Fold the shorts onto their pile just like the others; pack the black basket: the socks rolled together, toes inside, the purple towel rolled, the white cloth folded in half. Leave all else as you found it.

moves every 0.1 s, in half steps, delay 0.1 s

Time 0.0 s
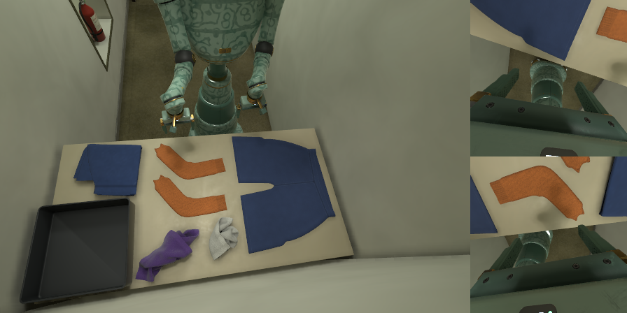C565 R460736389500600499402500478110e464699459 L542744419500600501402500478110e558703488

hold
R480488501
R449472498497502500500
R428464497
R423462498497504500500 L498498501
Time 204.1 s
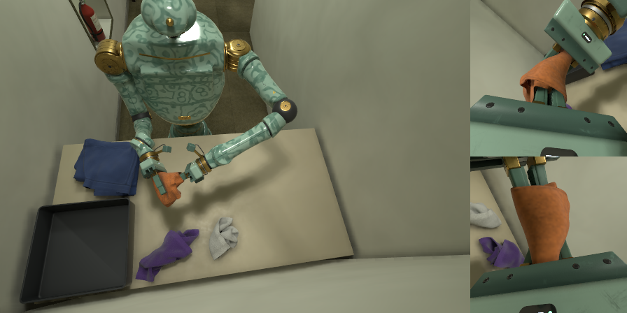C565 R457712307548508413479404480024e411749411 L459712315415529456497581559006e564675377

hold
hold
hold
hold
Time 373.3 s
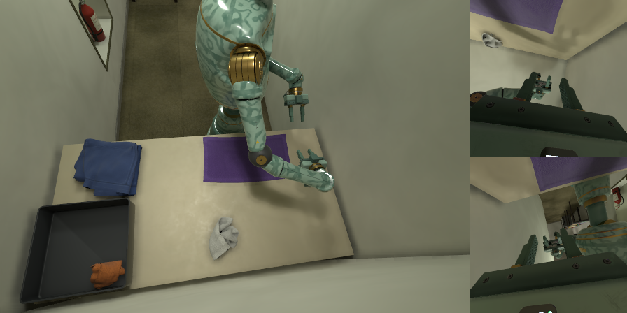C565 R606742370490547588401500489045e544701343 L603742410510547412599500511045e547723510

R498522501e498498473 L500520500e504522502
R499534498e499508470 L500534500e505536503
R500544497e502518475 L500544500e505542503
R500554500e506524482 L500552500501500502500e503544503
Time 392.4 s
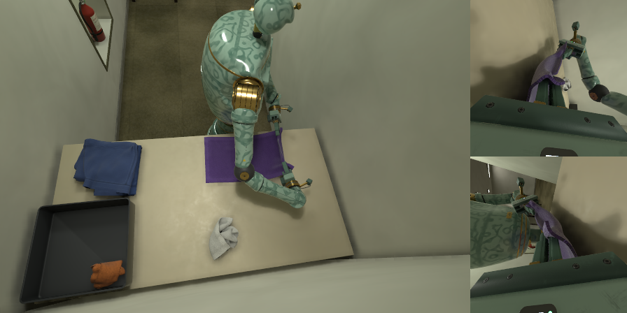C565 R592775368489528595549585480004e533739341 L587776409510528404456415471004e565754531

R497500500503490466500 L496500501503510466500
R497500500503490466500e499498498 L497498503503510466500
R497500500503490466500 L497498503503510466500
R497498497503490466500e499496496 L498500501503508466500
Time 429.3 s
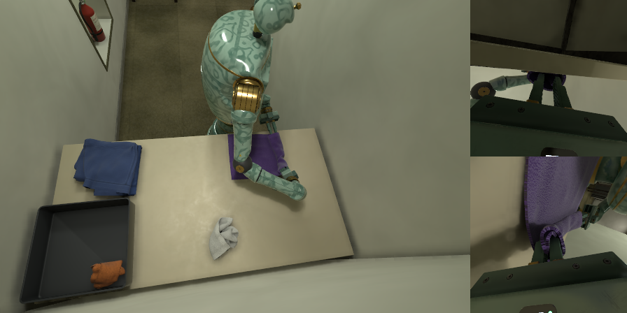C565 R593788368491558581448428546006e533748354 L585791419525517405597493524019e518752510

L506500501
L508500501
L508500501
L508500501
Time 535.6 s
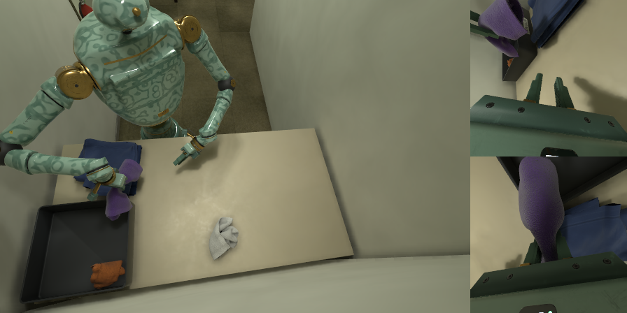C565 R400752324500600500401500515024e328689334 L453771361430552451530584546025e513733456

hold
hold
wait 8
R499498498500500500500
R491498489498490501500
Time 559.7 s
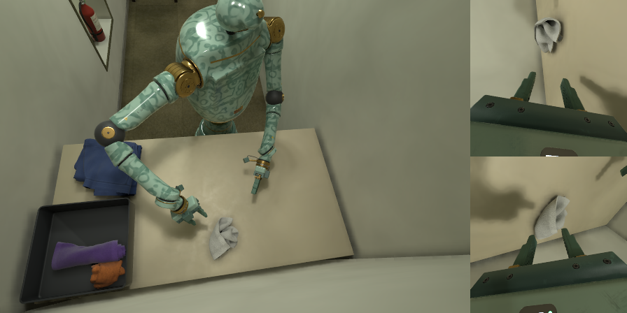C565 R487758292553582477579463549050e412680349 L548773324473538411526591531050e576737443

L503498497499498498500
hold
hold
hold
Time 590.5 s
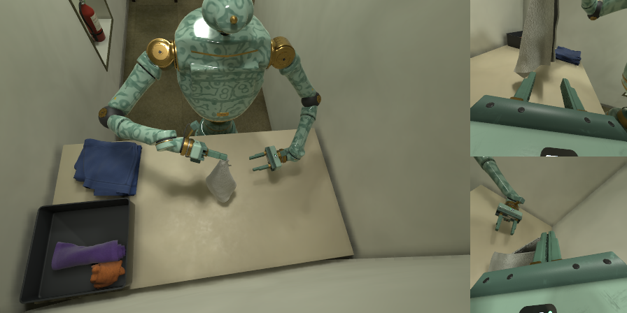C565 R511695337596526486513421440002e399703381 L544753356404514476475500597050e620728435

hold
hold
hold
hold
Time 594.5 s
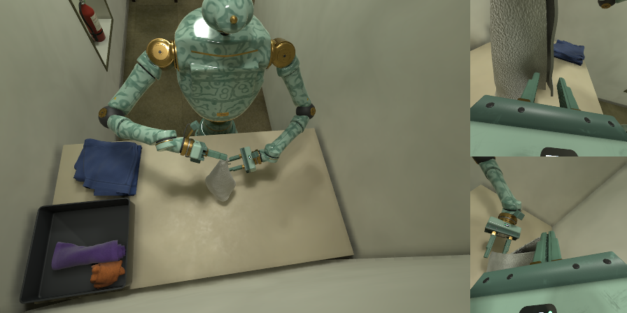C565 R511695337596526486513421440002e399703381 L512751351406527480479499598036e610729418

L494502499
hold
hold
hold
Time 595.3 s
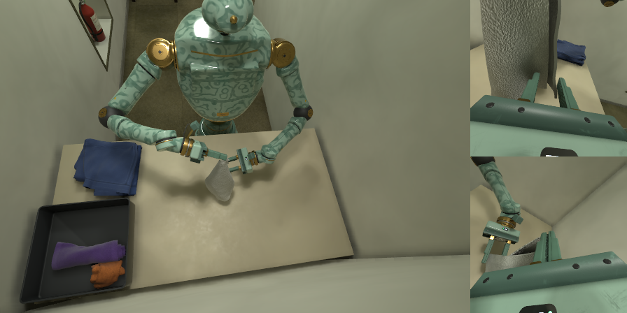C565 R511695337596526486513421440002e399703381 L509752350406527479478500598036e608730417

hold
hold
hold
hold
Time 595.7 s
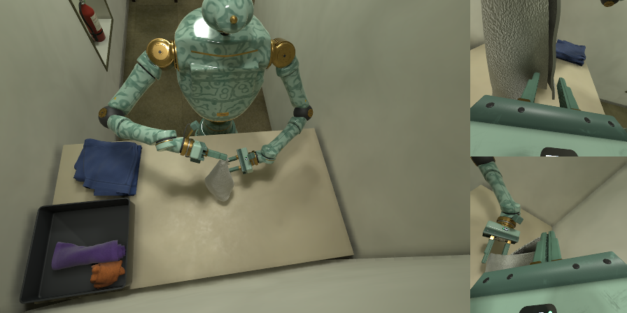C565 R511695337596526486513421440002e399703381 L509752350406527479478499598036e608730417

hold
hold
hold
hold
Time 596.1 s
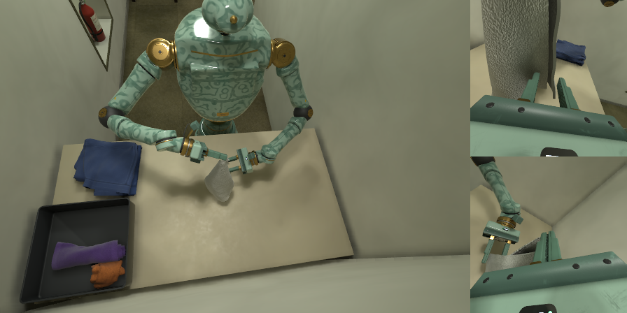C565 R511695337596526486513421440002e399703381 L509752350406527479478500598036e608730417

hold
hold
hold
L498500501499500498492
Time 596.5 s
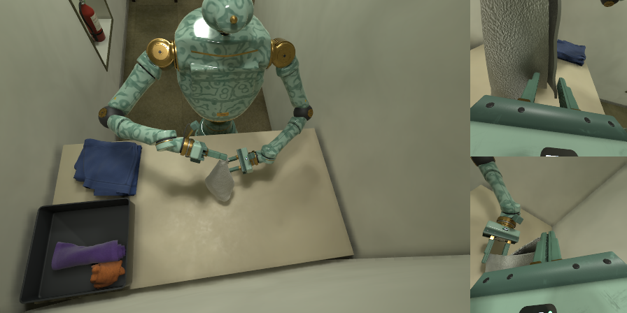C565 R511695337596526486513421440002e399703381 L509752350406527479478500598036e608730417

L498500504
L499498508500500500492
L499498508500500500492
L499500508500500500492
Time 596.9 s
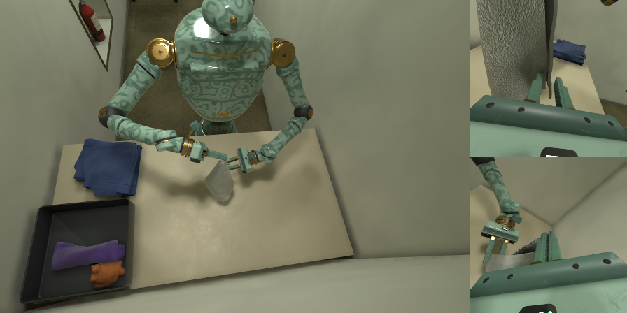C565 R511695337596526486513421440002e399703381 L509752351406528479478500598020e608730417

L499500506500500500492
L498500504500500500493
L500500503500500500495
L500500503500500500497
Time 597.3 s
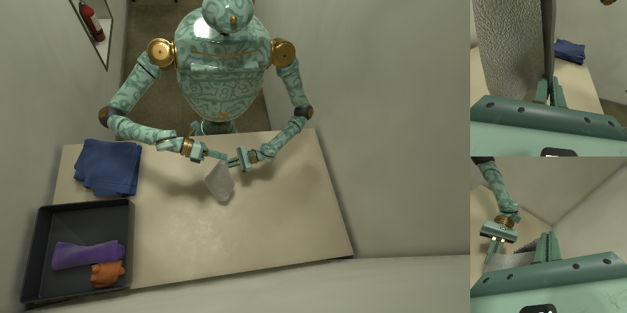C565 R511695337596526486513421440002e399703381 L509752352406528479478500598005e608730417

hold
L500498500500500500497
hold
hold
hold
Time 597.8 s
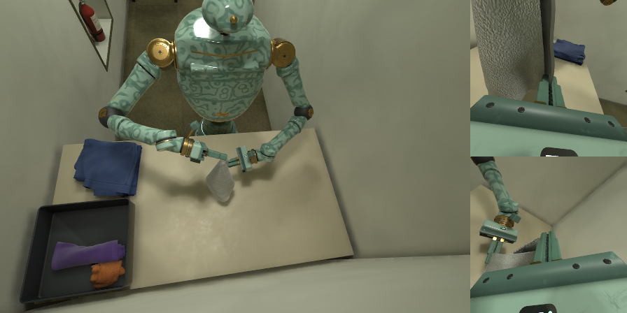C565 R511695337596526486513421440002e399703381 L509752352406528479478500598003e608730418

hold
hold
hold
R495500497512508498500 L509498498496496495500
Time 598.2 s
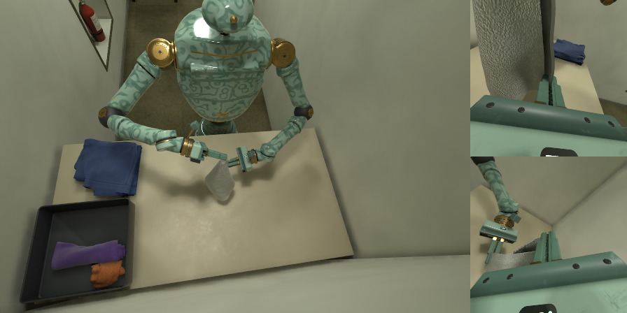C565 R511695337596526486513421440002e399703381 L509752352406528479478500598003e608730417

R489500493522516495500 L517494496494494492500
R486498493526520494500 L520492496492494491500
R486498493526520494500 L521492493491496489500
R488500492526518494500 L521490493491496489500
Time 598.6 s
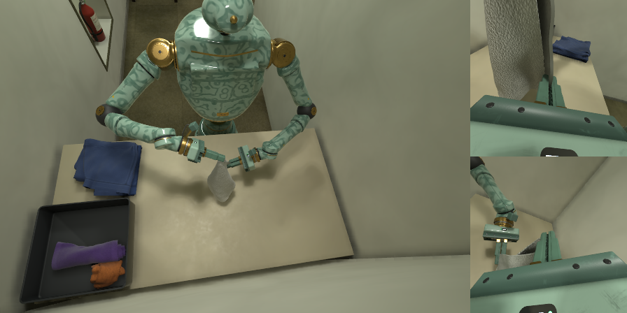C565 R508695335594526478501433426002e396701382 L513751351409533474475507597003e612727418

R489500493526518494500 L521490493491494489500
R488500492526518494500 L519490495490494490500e522478498
R488500492527520496500 L519490495490494490500e520478499
R488502492527520496500 L521490493491494489500
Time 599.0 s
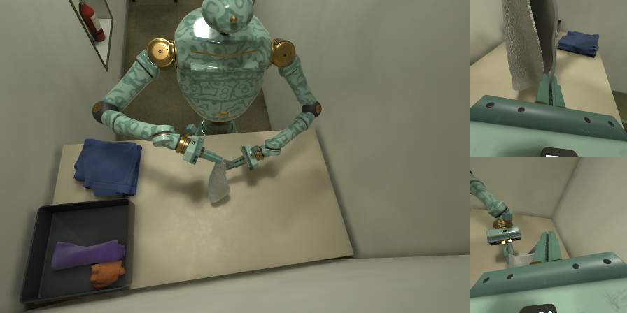C565 R506696334592526471489447416002e394699383 L517749350413537468472515595003e616724418

R489502493526518494500 L518488493491494489500
R488504492526518494500 L518490493491494489500
R488504492526520494500 L519488492491494489500
R489504493526520494500 L519488492490494490500
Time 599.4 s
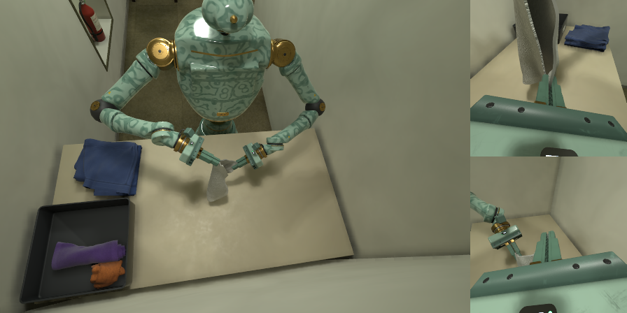C565 R504696332589529464475465410002e392698384 L521747348417542462469523592003e619720418

R492504494526518494500 L518488493490494490500
R491504492526518494500 L518486493491494489500
R489504493526520494500 L519486492491494489500
R489506493529520494500 L516486492491494489500
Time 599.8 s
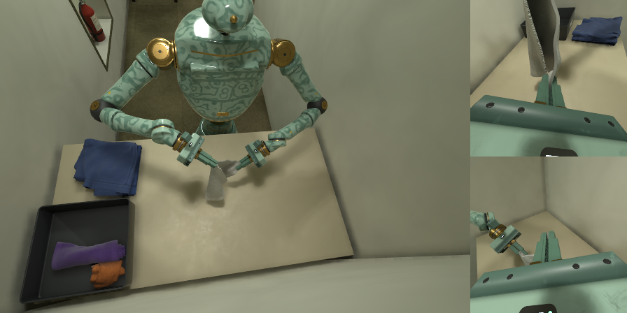C565 R502698330585533458461484409002e392698385 L525744346422545456468532589003e621719419

R491506495527518496500 L516488492491494489500
R492506494526518494500 L518486493491494489500
R491508492526520494500 L519486492491494489500
R491508495526520494500 L516486492490494490500
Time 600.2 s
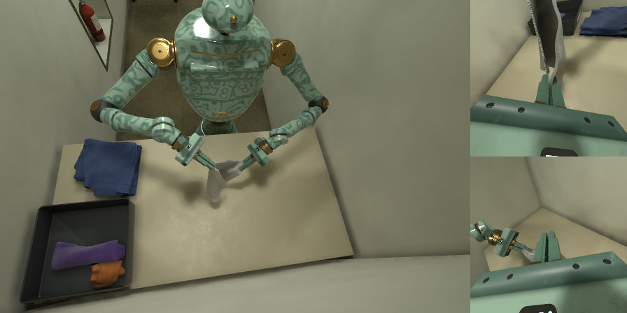C565 R499699328579539453447507416002e393698384 L529741344429548449467541585003e623718420

R492506496525520492500 L516486492490494490500
R492506496523518487500 L515486493491494489500
R493506495520518483500 L515484493491496489500
R493506495520520483500 L514484491493496488500
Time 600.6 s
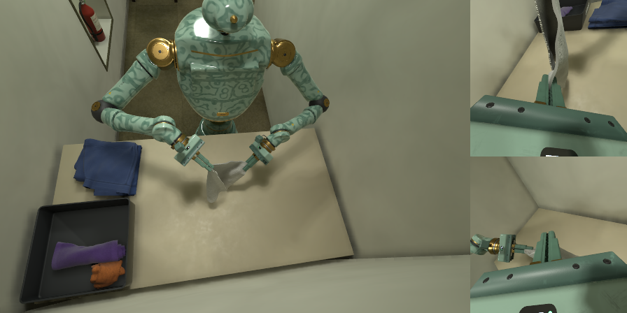C565 R498701327576541450438524425002e393699384 L532739343434550443467548581003e623718421

R495506497520520483500 L514486491495494488500
R493506498522520482500 L514488491495494488500
R493506498519520482500 L512488493494494487500
R495506497519520482500 L512486493494494487500
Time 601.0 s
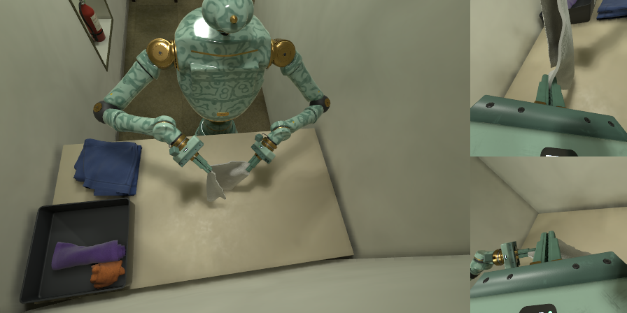C565 R496702326574540445432543440002e393702386 L536736341441553439469554578003e623716420

R495506497520520483500 L512486493494494487500
R495506497520520483500 L512486493494494487500
R494508499520520483500 L512486493495494488500
R493508498520520483500 L512486493495494488500
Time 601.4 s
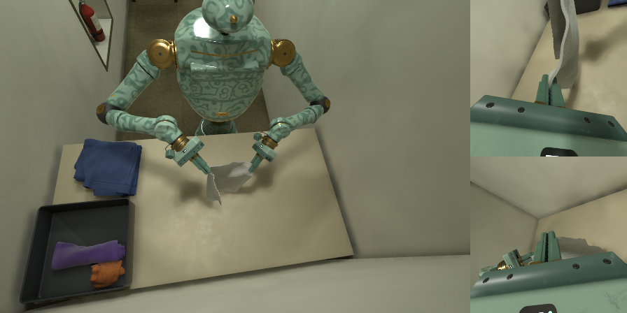C565 R495704325570539440431559458002e394706387 L538733339449556435471560574003e623716418

R495508497520520483500 L512486493494494487500
R496508498519520482500 L512486493496494485500
R496508498519520482500 L512484493496494485500
R496508498520520483500 L511484494495494488500
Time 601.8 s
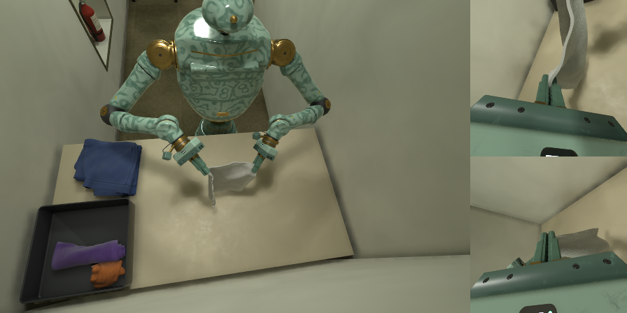C565 R494706325566539436436575480002e396711389 L541730337459559430474566571003e622714414

R496508498520520483500 L511486494495494488500
R497508500520520483500 L511486494494494487500
R497508500522520482500 L509484492494496487500
R496508498520520483500 L511482491494494487500
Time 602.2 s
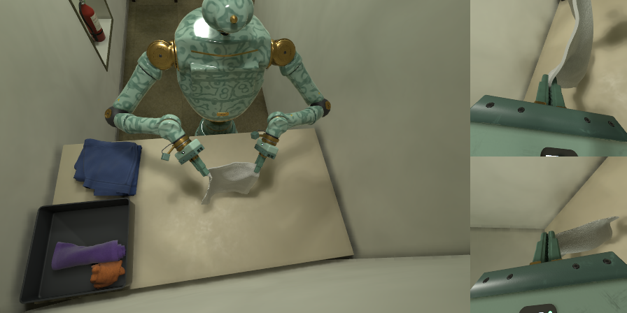C565 R493708324562541433444583499002e399714389 L543727336467560427477570568003e621714412

R496510498519518482500 L511484491494494487500
R497510500519520482500 L509484492494494487500
R497510500520520483500 L509482492495494488500
R498510501520520483500 L509484492495494488500
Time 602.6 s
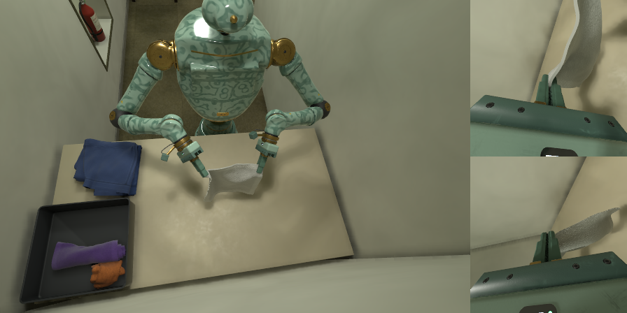C565 R493710324557543431457588519002e402718390 L545723333476560423482575564003e620712409

R498510501520520483500 L509484492494494487500
R498510501520520483500 L508484494496496485500
R499510498520520483500 L506484492496496485500
R500510500520520483500 L508484491495494488500
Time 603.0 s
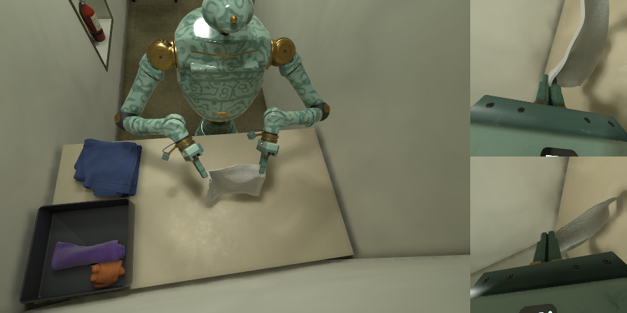C565 R492713324552548429474588540002e407723390 L548720331485559421488579561003e617711405

R500510500520518483500 L509482492495494488500
R498510501520520483500 L509482492494494487500
R500508503519518485500 L506484492494494487500
R501504502511512488500 L503490495
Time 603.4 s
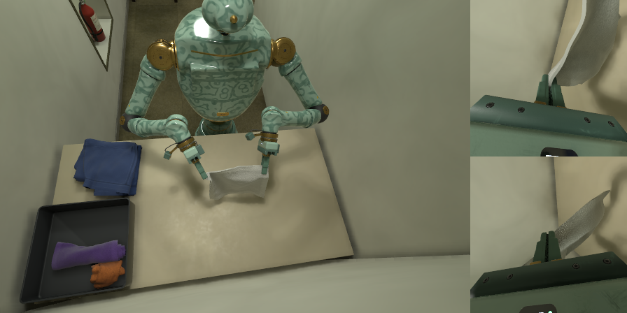C565 R492715324549552430490583554002e410725390 L549717330493557418492581558003e615710402

R500502500
R500500500500500500500 L501498502
hold
hold
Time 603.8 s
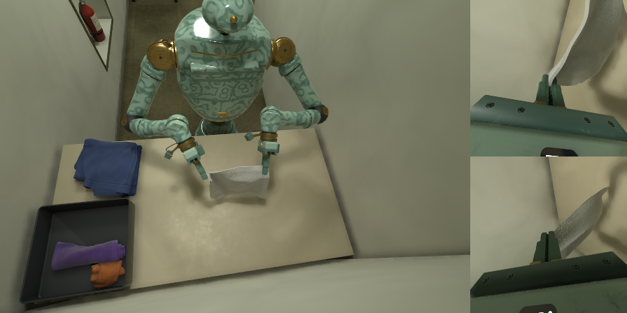C565 R492715324548552430494582557002e411726390 L550716329495557418493582557003e614710401

hold
hold
hold
hold
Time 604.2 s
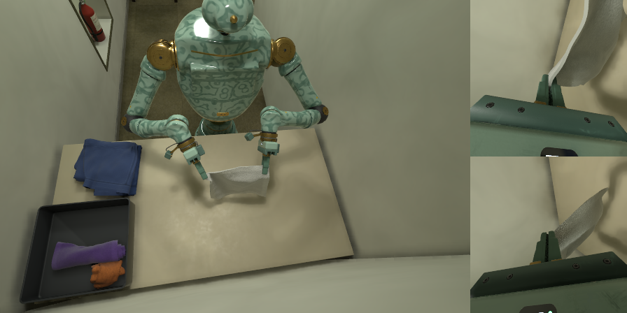C565 R492715324548552430494582557002e411726390 L550716329495557418493582557003e615710401

hold
hold
hold
hold
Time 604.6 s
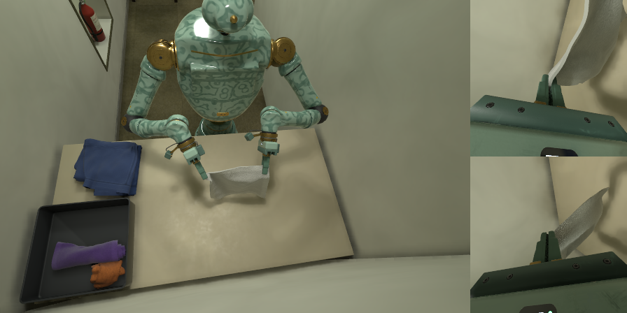C565 R492715324548552430494582557002e411726390 L550716329495557418493582557003e615710401

hold
hold
hold
hold
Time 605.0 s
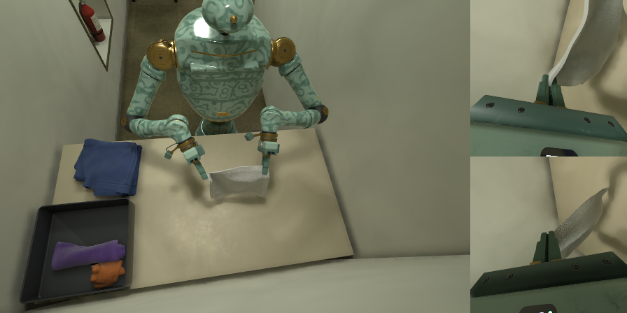C565 R492715324548552430494582557002e411726390 L550716329495557418493582557003e615710401

hold
hold
hold
hold
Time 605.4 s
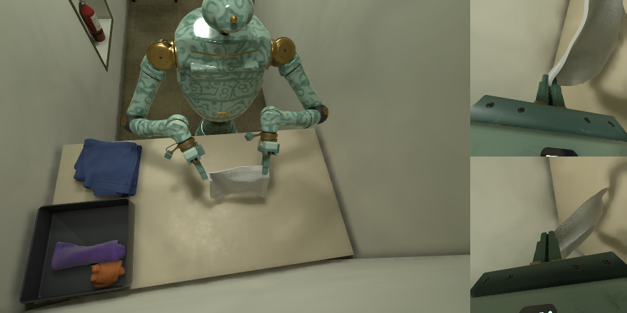C565 R492715324548552430494582557002e411726390 L550716329495557418493582557003e615710401

hold
hold
R498524501506500501500 L500526500504500499500
R498546501511500501500e492504509 L500552500507500499500
R497550497513500500500 L500558500508500501500
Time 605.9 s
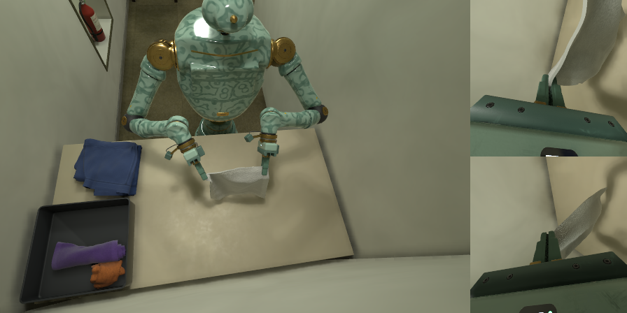C565 R492719324548554431494580559002e411726391 L550720329495559419493581559003e614710401

R498546491511498501500 L502554499510500500500
R500538482508498501500 L504546492508502501500
R503532469506500501500 L502538483506502501500
R505530459 L503534469506500501500
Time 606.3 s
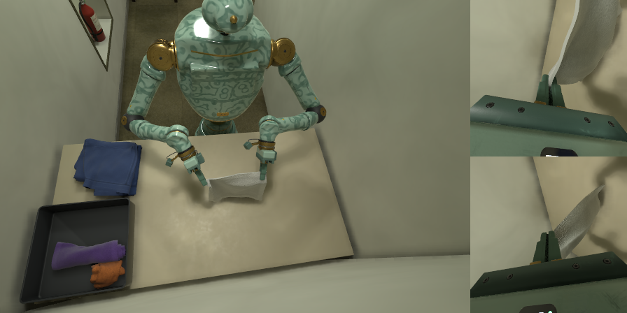C565 R492728320549560436493576565002e410727392 L550731328495564423493577564003e614714404

R506528454503500500500 L506532456
R503526453503500500500 L506528451503500500500
R506526456503500500500 L505528449503500500500
R504526458503502500500 L505526452503500500500
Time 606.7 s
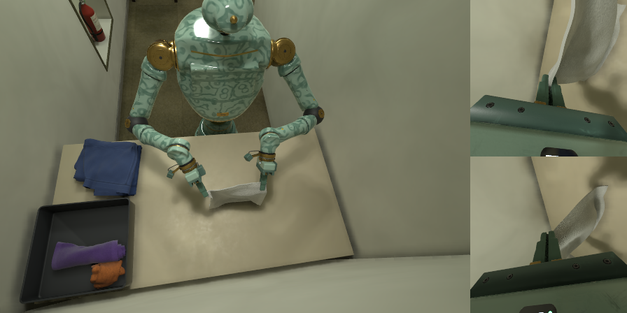C565 R493735310548561437492574567002e414727389 L551738318495566425493575566003e612714402

R504524458504502499500 L504524455503500500500
R504524458506500501500 L504524455506500501500
R504524458 L506524454
R502524459503500500500 L506524454503502500500
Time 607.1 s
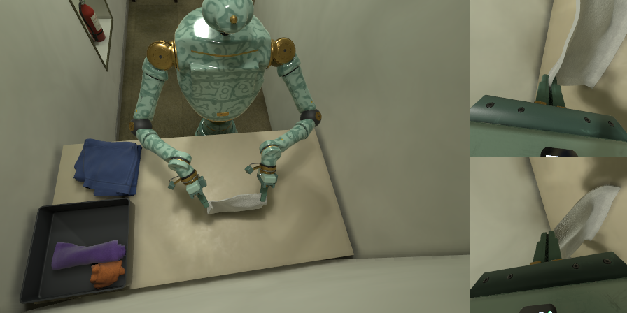C565 R495740301548563439492572569002e419727385 L552744308495568427492572568003e608714398

R504526461503500500500 L504524455503502500500
R504528461 L504526455503500500500
R504528461 L503530456
R502530462 L504530458
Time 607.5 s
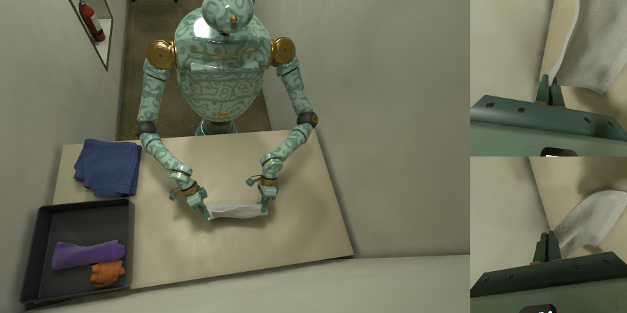C565 R496746292548564440492571570002e425725381 L553750298494570429492571570003e603713394

R505528465 L505526462500500500500
R502516477 L504516476
hold
hold
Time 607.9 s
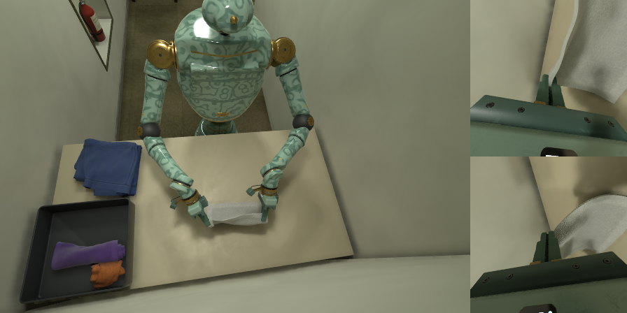C565 R496751285548564440492571570002e430724379 L554755291494570429493571570003e597713390

hold
hold
hold
hold
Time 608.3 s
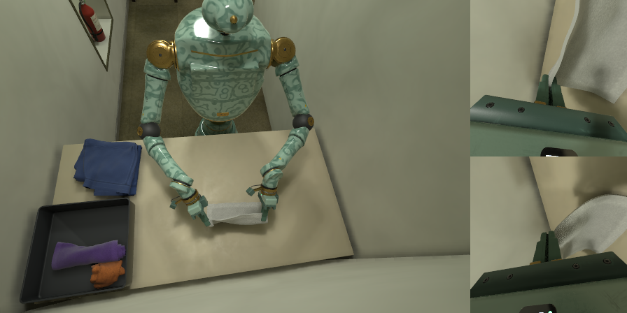C565 R496751285548564440492571570002e430724379 L554755291494570428493571570003e598713390

R503514495 L504510492
R507528489 L508522481501500502500
R511534488 L509530480
R509532492 L507528484
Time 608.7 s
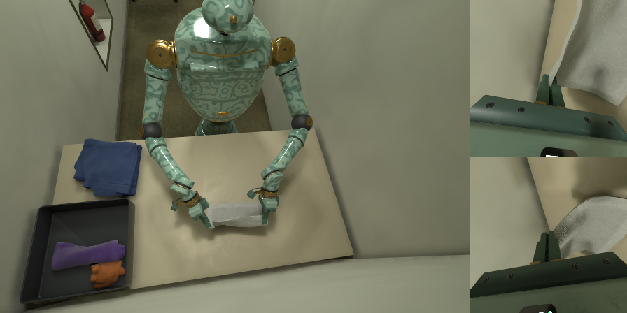C565 R497755284548564440492571570002e432724378 L555758288494570429492571570003e596713390

R507532499 L508528491
R507532505 L507528496
R508532509503502500500 L506530501
R507530515 L507530505
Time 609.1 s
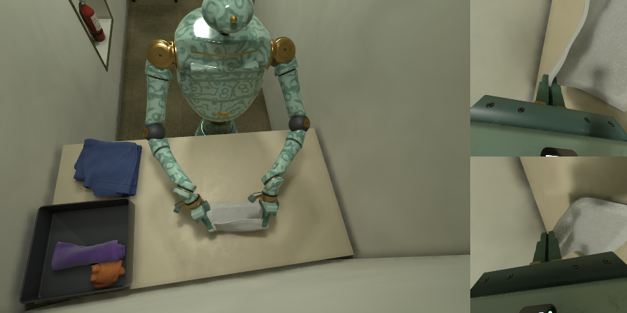C565 R499762283548564440492571570002e435726379 L557765286494570429492571570003e593714389

R507530521500500500500e496510511 L508532509
R505528525 L507532512
R503526523 L506528513
R503528523 L504528515
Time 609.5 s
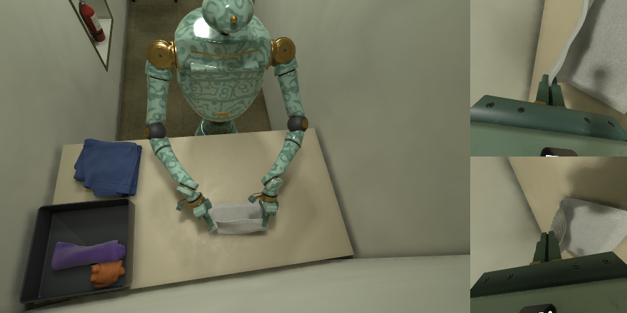C565 R500770288548565440492571570002e435729382 L558773288494570429492571570003e592717391

R502526524 L504528517
R502526527 L504526520
R500524526497500500500 L501524523
R500524526 L500522526
